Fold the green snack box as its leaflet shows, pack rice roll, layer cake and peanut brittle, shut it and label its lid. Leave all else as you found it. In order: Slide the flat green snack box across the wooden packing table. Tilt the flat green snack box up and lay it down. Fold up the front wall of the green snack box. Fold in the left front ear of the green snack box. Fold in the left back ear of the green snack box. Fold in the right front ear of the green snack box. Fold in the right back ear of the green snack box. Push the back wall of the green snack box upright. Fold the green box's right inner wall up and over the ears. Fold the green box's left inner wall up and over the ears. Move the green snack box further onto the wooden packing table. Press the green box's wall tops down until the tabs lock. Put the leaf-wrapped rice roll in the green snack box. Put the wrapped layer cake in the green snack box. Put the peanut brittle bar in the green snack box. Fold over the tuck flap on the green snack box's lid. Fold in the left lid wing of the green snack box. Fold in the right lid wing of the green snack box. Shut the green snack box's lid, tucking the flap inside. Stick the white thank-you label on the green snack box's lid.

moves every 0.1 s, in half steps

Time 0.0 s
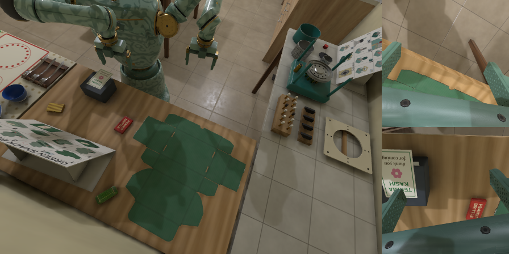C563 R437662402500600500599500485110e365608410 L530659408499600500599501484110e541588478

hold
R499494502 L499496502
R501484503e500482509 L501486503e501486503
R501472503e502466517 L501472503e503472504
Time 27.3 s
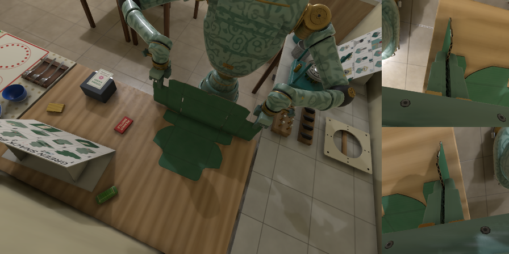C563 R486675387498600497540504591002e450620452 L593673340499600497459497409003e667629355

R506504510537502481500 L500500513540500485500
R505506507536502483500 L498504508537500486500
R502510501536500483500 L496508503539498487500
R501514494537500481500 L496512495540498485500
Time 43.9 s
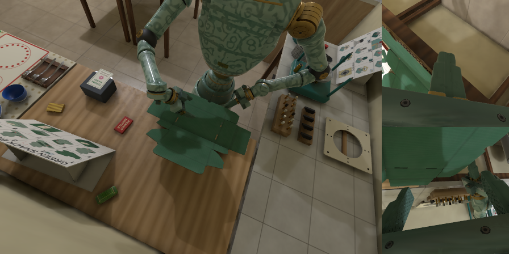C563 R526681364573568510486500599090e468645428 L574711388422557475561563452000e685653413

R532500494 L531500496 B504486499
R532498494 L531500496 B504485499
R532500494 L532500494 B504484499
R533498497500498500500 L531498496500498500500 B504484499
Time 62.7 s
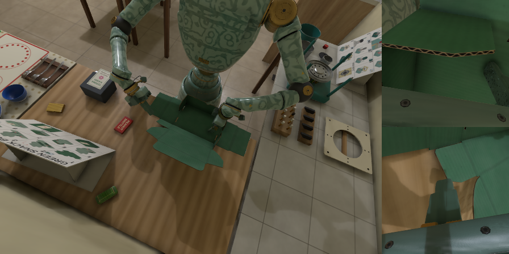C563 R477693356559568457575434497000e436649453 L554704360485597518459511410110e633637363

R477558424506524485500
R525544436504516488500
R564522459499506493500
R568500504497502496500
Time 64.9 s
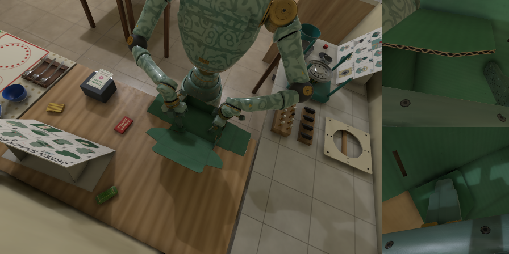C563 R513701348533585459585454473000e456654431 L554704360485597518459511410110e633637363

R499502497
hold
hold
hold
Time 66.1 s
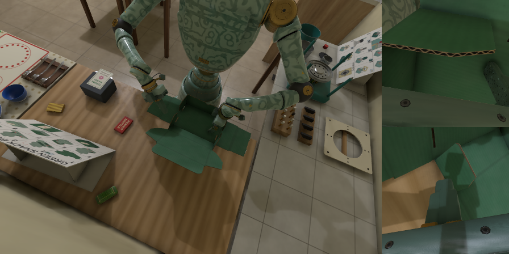C563 R493689357553571453574435485000e437650451 L554704360485597518459511410110e633637363

R460572434492496489500e541530474
R485578431493498492500
R526556437492498494500
R559524452490498497500
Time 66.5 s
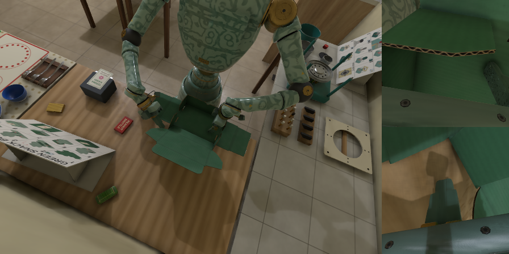C563 R494702344559564450570429491000e447656443 L554704360485597518459511410110e633637363

R559490483483498502500
R540468514474500507500 L501508503506500501500
R526466536471498507500 L501508503511500510500
R528474542475496505500 L501506503516498522500
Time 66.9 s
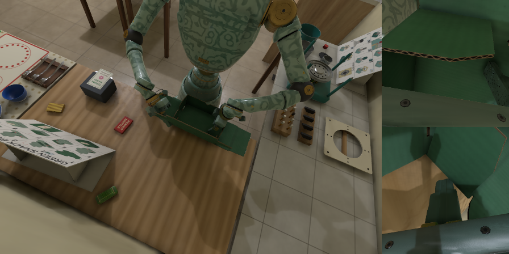C563 R501697348556557440573432504000e449659448 L554703360480596521458511410110e635637364

R522486527485498503500 L502506501519498528500
R513492509 L503506499520498531500
L501506498518496530500
R497498501 L502506496517496527500
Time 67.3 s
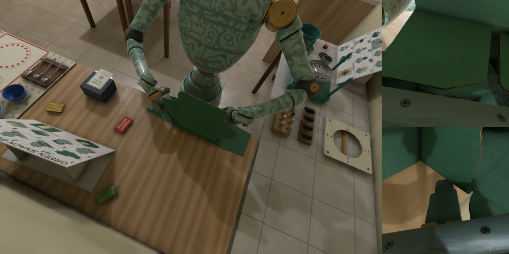C563 R503695350556555438574433508000e448661452 L554703359458585531457511411110e642638369

R463498519503500499500 L504506497512496515500
R429494540507500499500
R435480558518502496500
R463468571531502494500
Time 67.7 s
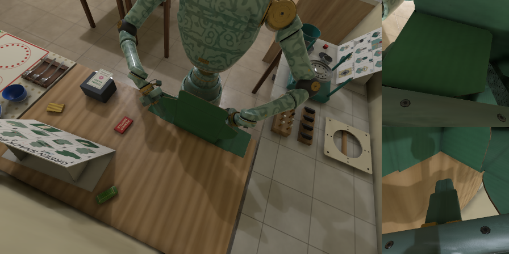C563 R491692360556559442573431500000e440656459 L554703359453582532457510410110e644638371

R483464579537504490500
R494468585535508489500
R511480590533512488500
R526492595533516486500
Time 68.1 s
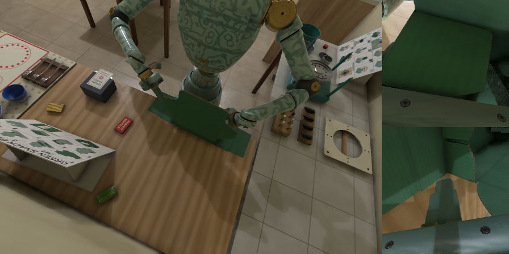C563 R492687378558567454566428478000e431648468 L554703359453582532457510410110e644638371

R534496597531520485500
R534498590527518487500
R524500558518512491500
R509500521
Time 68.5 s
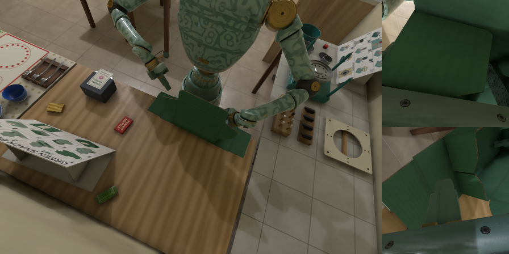C563 R497686393558570458557428459000e428644478 L554703359453582532457510410110e644638371

hold
R501500498
R501506503498502499500
R502532526496512495500
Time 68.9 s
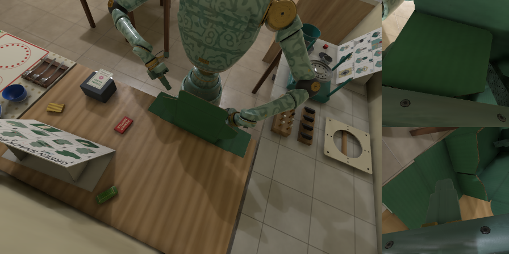C563 R497687394558569456555427459000e428644479 L554703359453582532457510410110e644638371

R501560553495524493500
R500574564493532492500
R500578559491530491500
R500586538492524494500
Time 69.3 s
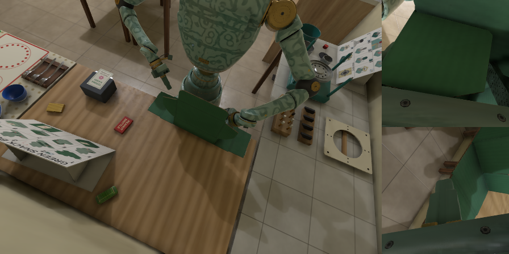C563 R497704406552563442541422453000e433646496 L554703359453582532457510410110e644638371

R495590513493518496500
R488580489494512494500
R479562471496508495500
R471530448496506498500
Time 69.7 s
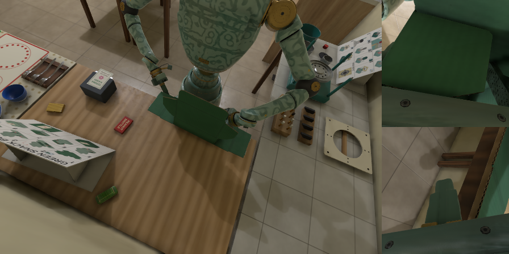C563 R494719403549558435534419453000e438652496 L554703359453582532457510410110e644638371

R468496440498502499500
R477456458498494499500
R488430485500488500500
R498422495502482501500
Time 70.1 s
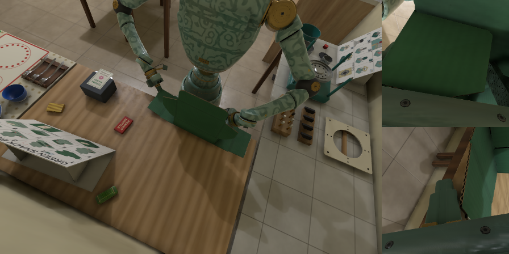C563 R490709396552557437537418456000e431647488 L554703359453582532457510410110e644638371

R504422493500476500500
R510426489500470500500
R521428486500466500500
R538430479501464498500
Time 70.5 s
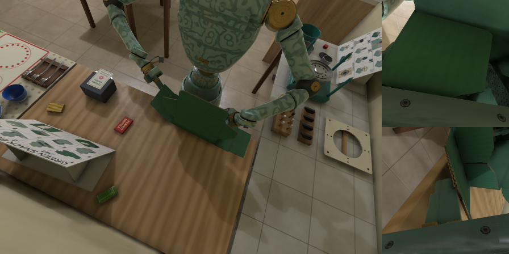C563 R493693394564558450546418465000e424637481 L554703359453582532457510410110e644638371

R551434473501466498500
R561446466502472501500
R567460463503478506500
R569482460506488510500
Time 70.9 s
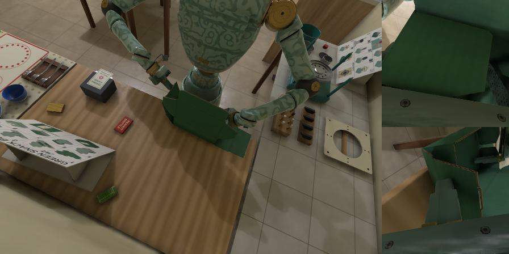C563 R506683387571560464554420473000e424638467 L554703359453582532457510410110e644638371

R564498459505498512500
R544504473
R516502491501500503500
hold
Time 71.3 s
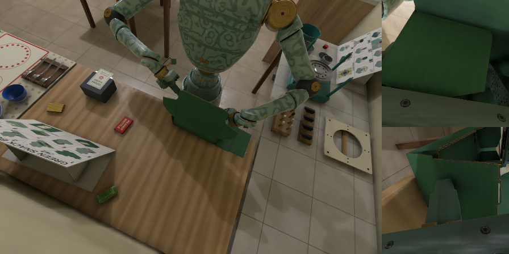C563 R513684382568564465558423471000e429642457 L554703359453582532457510410110e644638371

hold
R514504491503500504500
R526510484506500510526
R532514483508500515500
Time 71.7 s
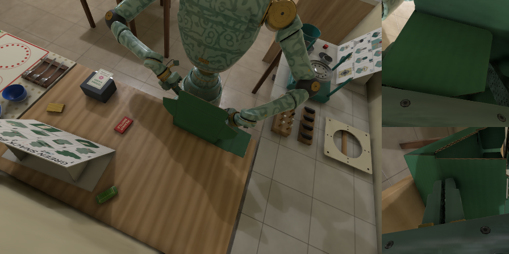C563 R516685381565569467561427469018e430643453 L554703359453582532457510410110e644638371

R531512485510500519540
R527510487512500524525
R520512488515500528514
R513514493517500532500
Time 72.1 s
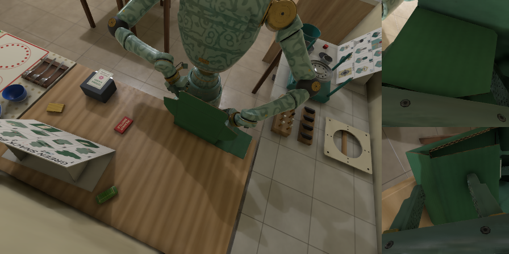C563 R520687378551582474573443463057e436642441 L554703359453582532458511410110e645638371

R507516495518500534500
R505516498516500533500
R503516499516500533500
R500516500519500533500
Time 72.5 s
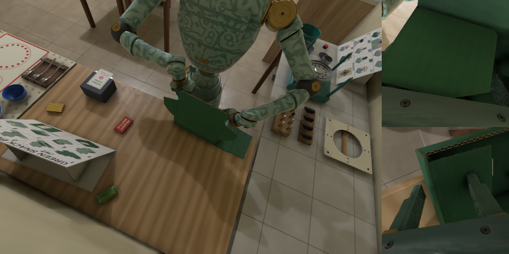C563 R521691378530594485584467457057e443637427 L554703359453582532458511410110e645638371

R500518500518500534497
R498522499516500533500
R497526501515500531496
R495532502514500525500
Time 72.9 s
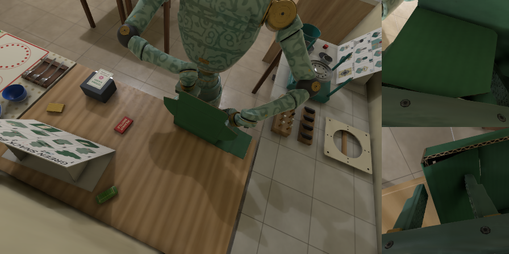C563 R521695378507600496589492455051e452632415 L554703359453582532458511410110e644638371

R492538503510500519494
R491540504505500512500
R493538505502500505480
R490524506
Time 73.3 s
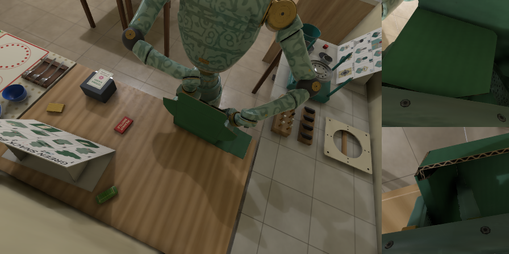C563 R520702378501600499589499454027e457634413 L554703359453583531458510410110e645638371

R481512510502500501490
R478508511501498503490
R481508510503498504490
R487506507504498505490
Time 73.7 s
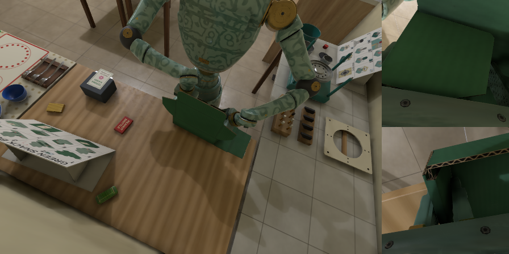C563 R517702380501600499589498454013e454634415 L554703359453582532457510410110e644638371

R491506504503500504492
hold
R497506501502498501496
hold
R497506501500498500500
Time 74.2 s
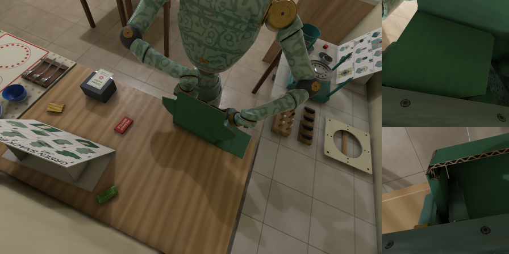C563 R517702380500600500589500454009e455634415 L554703359453582532457510410110e644638371

hold
hold
L506460506504496497497
L514416507504492497490
L522390509500486500500
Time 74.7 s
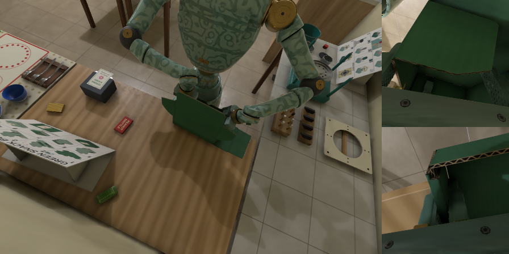C563 R517702380500600500589500454009e454634415 L556695360453583531460511409100e648634371

L527396514497482501500
L519436510
R496506503 L507476504500496500500
R490506506 L497496501503498499500
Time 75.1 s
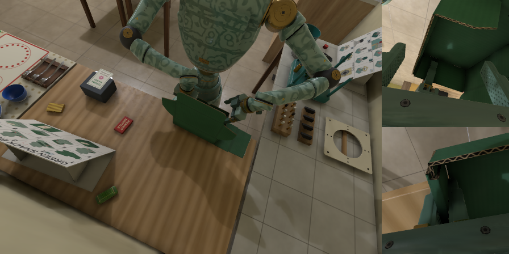C563 R517702380500600500589500455009e454634415 L560681361450583525468509406100e655625373

R478506511 L495498502503498499492
R459506517 L485498503503496499500
R443506522500498500500 L476500503503494499488
R426506529 L462500503505490498500
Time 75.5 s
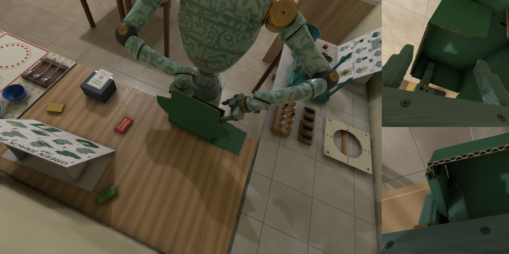C563 R510702383500600499590500455009e448633419 L557681362450583525471511405080e653626372

R414506534502498501500 L452500504507486495483
R408508537502498501500 L443502506507482495500
R403508537502496501500 L436502505509480496484
R403508537 L434502506510480494500
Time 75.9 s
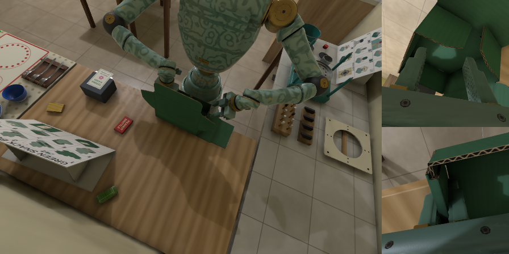C563 R491702390500600500591500458009e434631432 L545681363450583524483518403047e644632367

R408508537502498501500 L434500506508480493488
R420508532500498500500 L441500505507482495500
R433508528 L449500502506486497495
R453510520 L464502504505490498500
